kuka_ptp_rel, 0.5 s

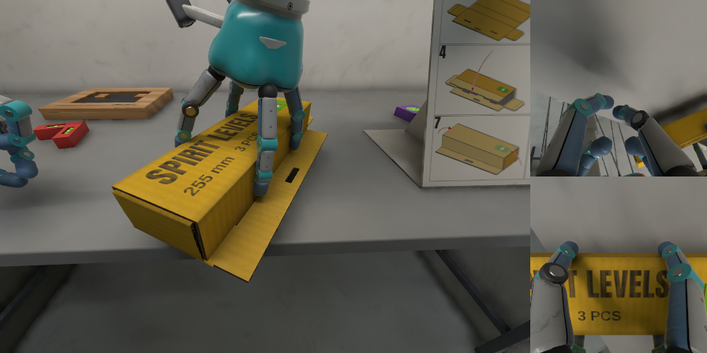R joints 96 48 -91 127 -103 64 13, 375 -87 72, 19 17 -97, -1 -99 -17, 122, tips 0 -66 125, 65 0 125, 0 69 124, -69 0 124. L joints 68 58 -66 107 -78 67 43, 426 147 58, -11 -44 -89, 97 -25 0, 6, tips 0 0 123, 17 0 125, 0 -20 91, -19 0 91. Torso joints 379. Base. Head -21 36. Camera 159 -31 185, 75 -29 -59, -36 -93 0

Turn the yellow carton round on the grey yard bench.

R: PTP_REL {A1 -1.16, A2 3.04, A3 -0.17, A4 -5.00, A5 11.81, A6 -5.93, A7 -47.19}
R: GRIP(106.2)
L: PTP_REL {A1 -0.04, A2 -0.06, A3 -0.04, A4 -0.05, A5 -0.05, A6 -0.03, A7 -0.02}
L: GRIP(6.3)
